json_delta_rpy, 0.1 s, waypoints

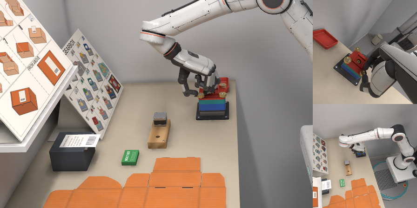R 510 -203 883, -4 -1 -100, -99 -13 4, 6, tips 20 46 155, 27 85 157, 9 64 91, -15 60 81, -32 59 74. Base. Camera 422 1434 1677, 13 -89 -44, -99 -11 -9

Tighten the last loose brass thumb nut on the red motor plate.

{"arm": {"position": {"x": 0.0, "y": 0.0, "z": 25.0}, "rotation": {"roll": 0.1, "pitch": 0.2, "yaw": 34.3}, "grip": 0.06, "thumb": {"thumb_x": 1.2, "thumb_y": -2.7, "thumb_z": 0.0}, "index": {"index_x": -1.2, "index_y": 2.9, "index_z": -0.4}, "middle": {"middle_x": 0.0, "middle_y": -0.5, "middle_z": 3.2}, "ring": {"ring_x": 0.3, "ring_y": -1.0, "ring_z": 1.4}, "little": {"little_x": 0.6, "little_y": 0.0, "little_z": 0.4}}, "base": {"forward": 0.0, "left": 0.1, "turn_left": 0.0}}
